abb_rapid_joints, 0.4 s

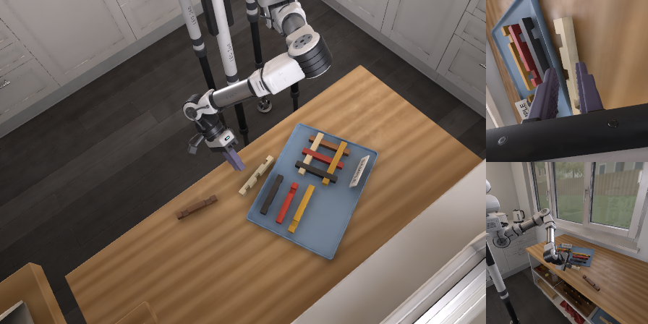R joints 20 114 109 117 108 97 -58, 521 -408 60, 72 4 -69, -67 -20 -71, 21. Torso joints 634. Base. Camera 1024 -606 1092, -43 19 -88, 60 79 -13
MoveAbsJ [19.9,113.7,109.0,117.4,107.9,97.3,-58.4], vmax, fine, tool0;
g_MoveTo 21.1;
Set_torso [633.9];
Set_base [0.0,0.0,0.0];

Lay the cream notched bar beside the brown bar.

MoveAbsJ [4.1,108.4,98.9,126.8,114.2,86.9,-57.8], vmax, fine, tool0;
g_MoveTo 38.9;
Set_base [0.0,-0.1,0.0];
